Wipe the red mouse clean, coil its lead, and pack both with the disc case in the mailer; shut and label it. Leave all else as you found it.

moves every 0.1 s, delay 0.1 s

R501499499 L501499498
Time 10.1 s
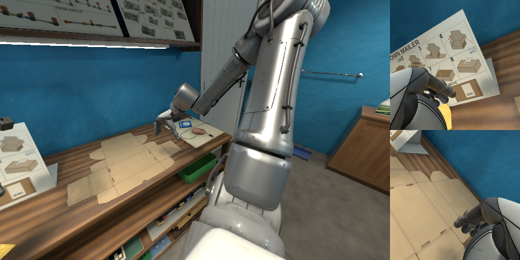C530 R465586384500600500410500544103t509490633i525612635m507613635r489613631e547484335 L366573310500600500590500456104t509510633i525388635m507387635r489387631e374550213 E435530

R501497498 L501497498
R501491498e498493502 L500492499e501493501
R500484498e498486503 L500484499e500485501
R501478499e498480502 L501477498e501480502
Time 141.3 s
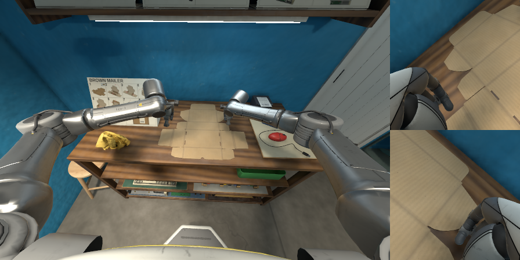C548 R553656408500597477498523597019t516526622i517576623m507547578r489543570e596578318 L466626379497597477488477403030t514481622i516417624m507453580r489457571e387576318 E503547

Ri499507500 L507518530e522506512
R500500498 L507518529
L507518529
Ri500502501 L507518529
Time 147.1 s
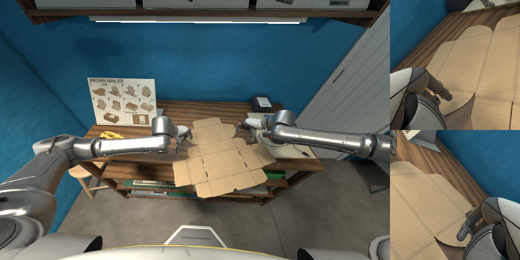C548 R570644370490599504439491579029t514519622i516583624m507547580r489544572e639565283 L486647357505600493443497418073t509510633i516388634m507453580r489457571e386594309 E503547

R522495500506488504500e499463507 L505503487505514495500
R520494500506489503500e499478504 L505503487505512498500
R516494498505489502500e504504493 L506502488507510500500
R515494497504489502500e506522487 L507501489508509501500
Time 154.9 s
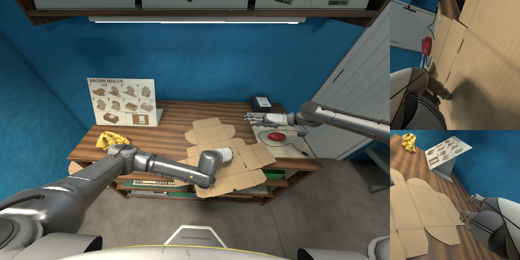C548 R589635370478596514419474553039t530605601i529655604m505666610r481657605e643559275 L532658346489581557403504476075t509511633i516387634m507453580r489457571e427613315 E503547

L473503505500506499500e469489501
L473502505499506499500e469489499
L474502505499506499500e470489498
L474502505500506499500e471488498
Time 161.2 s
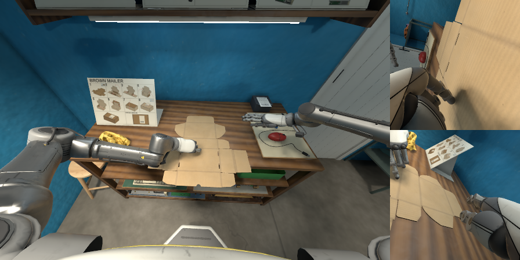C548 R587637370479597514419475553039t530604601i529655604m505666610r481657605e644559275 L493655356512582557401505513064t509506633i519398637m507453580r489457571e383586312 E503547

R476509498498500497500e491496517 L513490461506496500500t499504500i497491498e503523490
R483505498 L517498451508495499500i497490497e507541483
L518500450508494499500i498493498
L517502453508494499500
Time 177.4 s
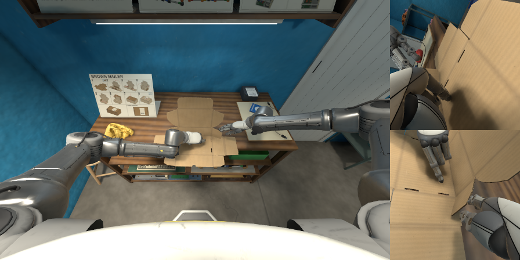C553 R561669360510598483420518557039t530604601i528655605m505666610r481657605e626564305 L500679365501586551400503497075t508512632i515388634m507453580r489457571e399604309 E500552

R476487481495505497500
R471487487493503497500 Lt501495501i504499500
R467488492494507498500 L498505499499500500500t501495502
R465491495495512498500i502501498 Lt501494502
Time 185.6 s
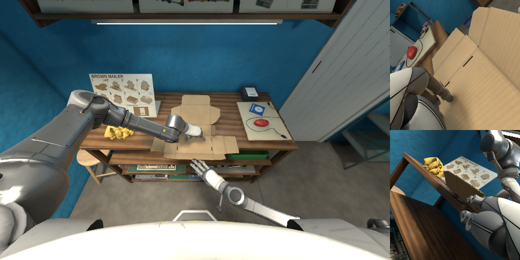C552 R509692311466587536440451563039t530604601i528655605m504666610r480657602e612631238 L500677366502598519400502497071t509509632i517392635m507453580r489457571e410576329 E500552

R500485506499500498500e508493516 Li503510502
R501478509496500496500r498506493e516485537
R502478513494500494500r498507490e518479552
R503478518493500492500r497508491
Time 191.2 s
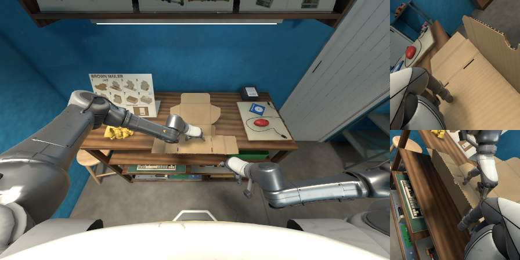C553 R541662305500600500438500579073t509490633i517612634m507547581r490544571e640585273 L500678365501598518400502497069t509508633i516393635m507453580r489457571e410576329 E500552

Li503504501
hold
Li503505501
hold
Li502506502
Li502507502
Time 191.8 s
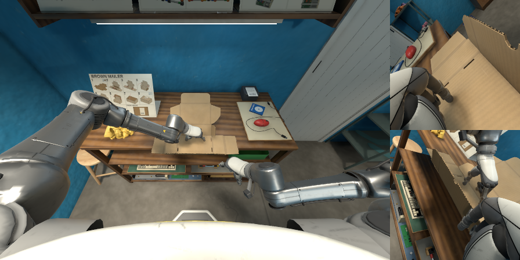C553 R541662305500600500438500579073t509490633i517612634m507547581r490544571e640585273 L500678365501598518400502497069t509508633i517393635m507453580r489457571e410576329 E500552

Li502508502
R499499501502500501500t501503501i500492502 Li503509502
R500498507510500508500t501506501i500489502
R501497513518500515500t502509500i500487501
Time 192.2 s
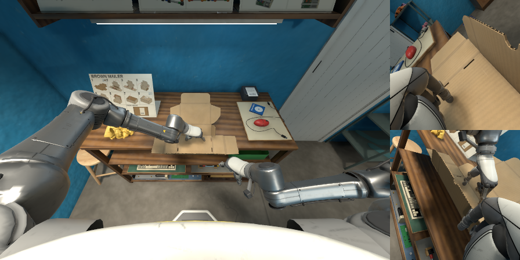C553 R541662305500600501438499579072t509490633i517610634m507547581r490544571e640586273 L500678365502598518400502497069t509508633i516393636m507453580r489457571e410576329 E500552

R502498513523500519500t502510500i500488500
R502500511523501518500t502510500i500496500
R502504508515504511500t502510500i500496500
R500505508506507504500t501505500i500497500e493518484
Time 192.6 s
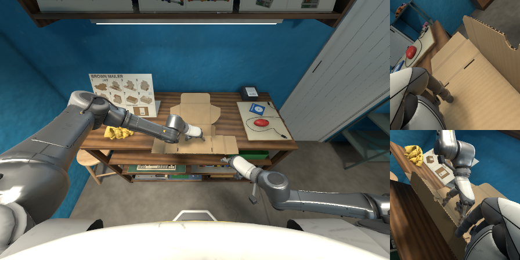C553 R540660312477593530443462573052t511502634i517595635m507547580r490544571e643593251 L500678365502598518400502497069t509508633i517394636m507453580r489457571e410576329 E500552

R498504509502509501500t501504500e493513499
R498504508500510500500t500503500i500497500
R498505505500510500500t500509500i500491500m500500498r500500498
R499504504501509500500t500501500i499500500m499500500r499500500
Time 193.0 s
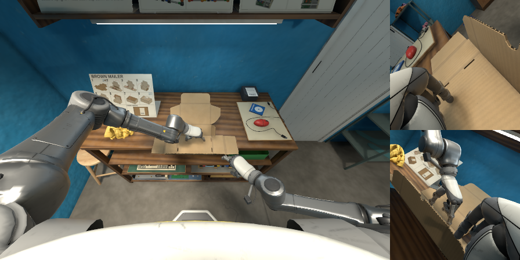C553 R541662316478590537454457577044t512509634i517592635m507547580r490544571e640600247 L500678365502598518400502497069t509508633i517394636m507453580r489457571e410576329 E500552

R499504505500510500500t500499500r500500501
R498504506500510500500m500500501r500500501
R497504506500510499500i500501500
R498505506500510499500
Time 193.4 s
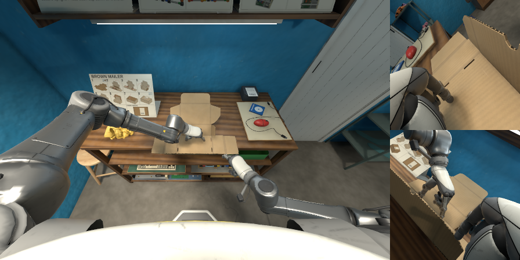C553 R541664319483590540466456583042t512511634i516591635m506547580r489544571e636607245 L500678366502598518400502497069t509508633i517394636m507453580r489457571e410576329 E500552

R498505505501510500500
R498508505501509500500e487516501
R497519506500506499500
R497528508
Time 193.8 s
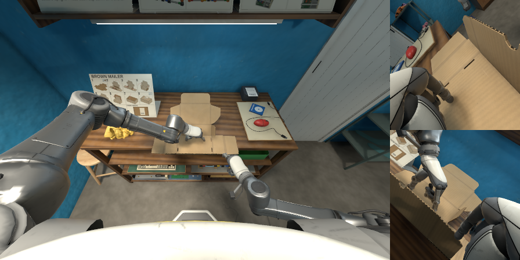C553 R540667321489590542478456587042t512510634i516591635m507547580r489544571e630614245 L500678366502598518400502497069t509508633i517394636m507453580r489457571e410576329 E500552

R498523515500501500500
R498512524 Li502509502
R496504529e493503523
R492500530499500499500i500501500
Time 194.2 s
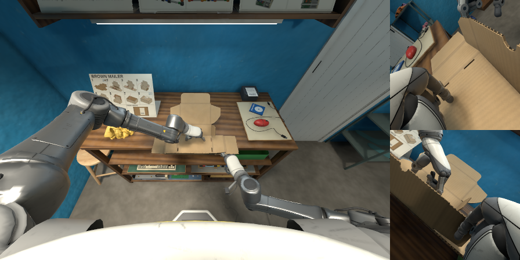C553 R540676328490590543480456588042t512510634i516591636m507547580r489544571e625619247 L500678366502598518400502497069t509508633i517394636m507453580r489457571e410576329 E500552

R485495527493500498500
R477491522486500497500i500503500
R472487514481500495500e483495553
R469487507479500494500i501499500e479492556
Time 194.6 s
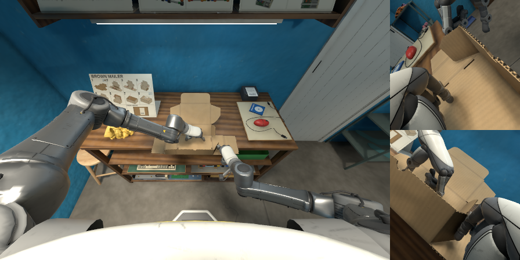C553 R534675339492594534479465591042t512510634i516590636m507547580r489544571e621619261 L500678366502598518400502497069t509508633i516394636m507453580r489457571e410576329 E500552

R469488501478500494500t501503500i501494500e476492553
R471489497480499495500t501507500i500490500
R481493497487499496500t502510500i500489500
R492497498t501509500i500489500
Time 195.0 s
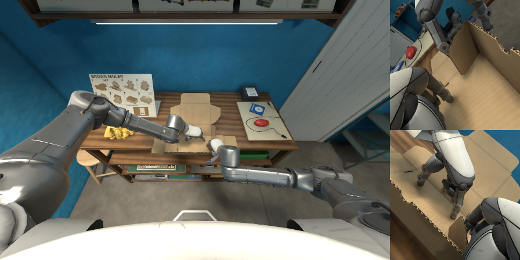C553 R523671340498600505478495597037t512513634i516586636m507547580r489544571e612617281 L500678365502598518400502497069t509508633i516394636m507453580r489457571e410576328 E500552

R498499499t501508500i500496500
Rt501507500i500502500
Rt500504501
Rt499500499i501490498m500500499r500500499
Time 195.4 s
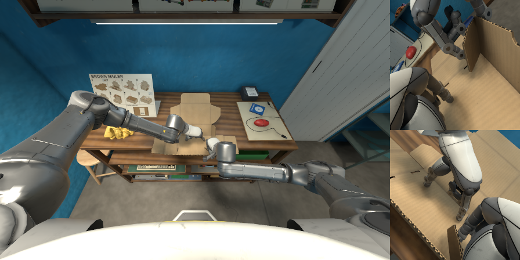C553 R520670339500600500477500597024t514523634i516579636m507547580r489544571e610616284 L500678365502598518400502497069t509508633i516394636m507453580r489457571e410576328 E500552

Rt499504498i502481496m500500497r500500497
Rt499505498m500500496
R498500500t500504499i501494499m500500496r500500497
Rt500504500i500500501m500500497r500500497
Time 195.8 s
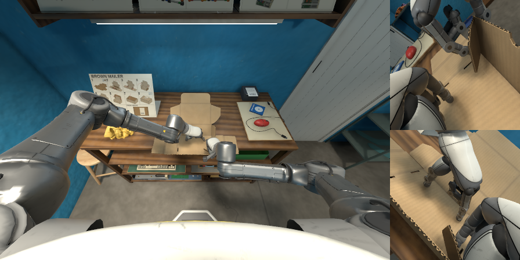C553 R521670339500600500477500597014t515526633i517566633m507547577r489544569e610616284 L500678365502598518400502497069t509508633i516394636m507453580r489457571e410576328 E500552

R497499500t499504500m500500497r500500497
R497499501t500504500i500499501m500500497r500500497
R497500501t500504500i500496500m500500497r500501497
R497500500t499505499i500494499m500500497r500501497
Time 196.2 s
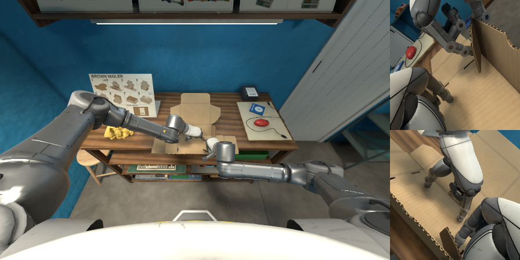C553 R520670339500600500477500597011t515529633i517567634m507547573r489544565e609617285 L500678365502598518400502497069t509508633i516394636m507453580r489457571e410576328 E500552

R497500500t500505499i501494499m500500497r500501497
R497499501t500506499i501494499m500501497
R497499501t499504500i500497500r500501498
R497499500t499504500i500498500m500502499
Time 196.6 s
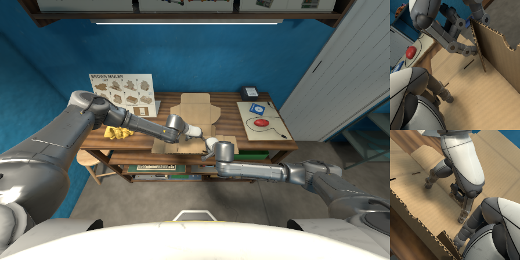C553 R519670340500600500477500597006t516532633i518562634m507547569r489545562e608617285 L500678365502598518400502497069t509508633i516394636m507453580r489457571e410576328 E500552

R497499500t499505499i500497499
R497500501t500506499i501496499
R497500501t499505499 Li503508502
R497499500t499505499
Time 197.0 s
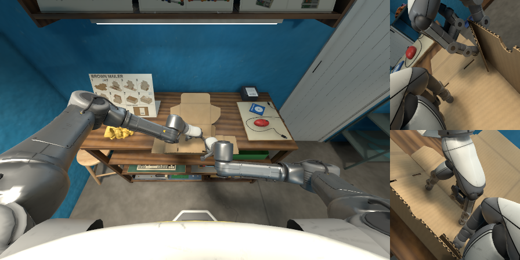C553 R518670340500600500477500597005t516533633i518560634m507549568r489546560e607617286 L500678365502598518400502497069t509508633i516394636m507453580r489457571e410576328 E500552

R497499500t499505499
R497500500t500503499i500499500
Rt500500499i500501500
R499500499t500499500
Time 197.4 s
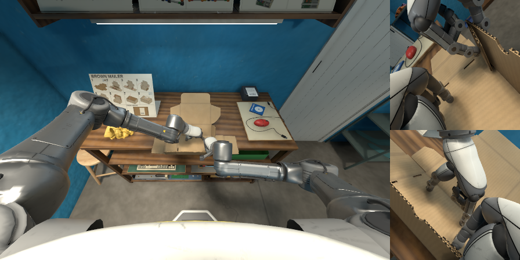C553 R517670340500600500477500597003t516534633i518559634m507549568r489546560e606618286 L500678365502598518400502497068t509508633i517394636m507453580r489457571e410576328 E500552

R500499499t500499500i500501500
R501499498t500499500i500501500
Rt500499500i500501500
R502491498t500498500i500502500
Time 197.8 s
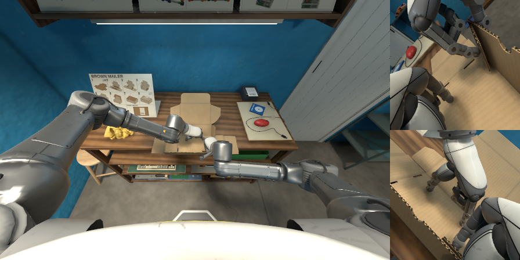C553 R517670340500600500477500597006t516532633i518561634m507549569r489546560e607618286 L500678365502598518400502497068t509508633i517394636m507453580r489457571e410576328 E500552

R506474499t499495500i499508500m500500502r500499502e509488508
R511461500t499494501i498512501m500499505r500499506e514481511
R516459501t499494501i498512501m500498508r500497507e518477509
R526466505m499499505r500499506
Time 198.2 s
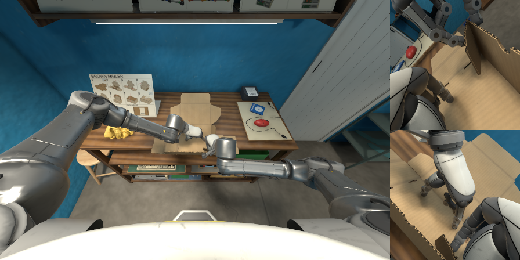C553 R520661340500600500477500597015t515527634i517569634m507548571r489545563e610614288 L500678365502598518400502497068t509508633i517394636m507453580r489457571e410576328 E500552

R539478510t500501500i500501500m499501504r500499505
R548486514t500503500i500498500m500500502
R551489515t501504500m500500502 Li502508502
R542491512m500500502r500500501e530470487
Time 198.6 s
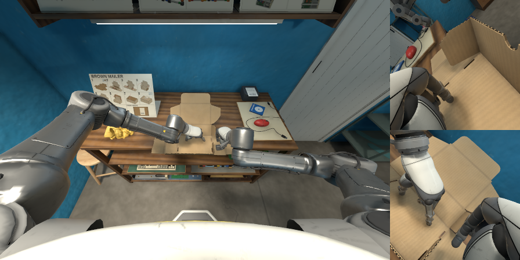C553 R535650343500600500477500597020t514525634i516575635m507548577r489543570e623602285 L500678365502598518400502497068t509508633i517394636m507453580r489457571e410576328 E500552

R521495506m500500502e515482495
Rm500500502
Rm500500502
R499500499 Li502507501
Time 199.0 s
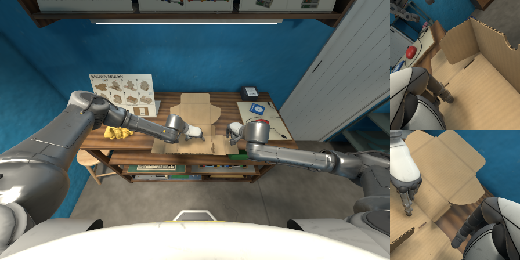C553 R546648347500600500477500597016t515528634i516574635m507547579r489543571e631594282 L500678365502598518400502497068t509508633i517394636m507453580r489457571e410576328 E500552

Li502506501
hold
hold
Li502507502
hold
